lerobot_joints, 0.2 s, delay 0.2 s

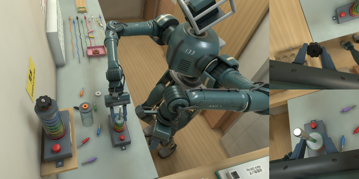R joints 97 12 -101 79 -74 45 -10, 534 109 111, 18 58 -79, 96 -30 0, 44. L joints 137 47 -127 84 112 -84 159, 526 326 256, 19 4 -98, -74 -65 -17, 35. Torso joints 364. Base. Camera 788 509 856, -42 -52 -74, -84 54 9
{"right_j1.pos": 97.5, "right_j2.pos": 12.0, "right_j3.pos": -101.4, "right_j4.pos": 78.8, "right_j5.pos": -74.4, "right_j6.pos": 44.8, "right_j7.pos": -10.4, "right_grip.pos": 40, "left_j1.pos": 136.5, "left_j2.pos": 46.5, "left_j3.pos": -127.2, "left_j4.pos": 84.2, "left_j5.pos": 112.4, "left_j6.pos": -84.3, "left_j7.pos": 159.2, "left_grip.pos": 32, "t1.pos": 364.3, "forward.pos": 0.0, "left.pos": 0.0, "turn_left.pos": 0.0}

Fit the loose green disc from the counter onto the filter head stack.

{"right_j1.pos": 97.5, "right_j2.pos": 12.0, "right_j3.pos": -101.3, "right_j4.pos": 78.8, "right_j5.pos": -74.4, "right_j6.pos": 44.9, "right_j7.pos": -10.4, "right_grip.pos": 52, "left_j1.pos": 136.5, "left_j2.pos": 46.5, "left_j3.pos": -127.2, "left_j4.pos": 84.2, "left_j5.pos": 112.4, "left_j6.pos": -84.3, "left_j7.pos": 159.2, "left_grip.pos": 0, "t1.pos": 364.4, "forward.pos": -0.1, "left.pos": 0.0, "turn_left.pos": 0.0}
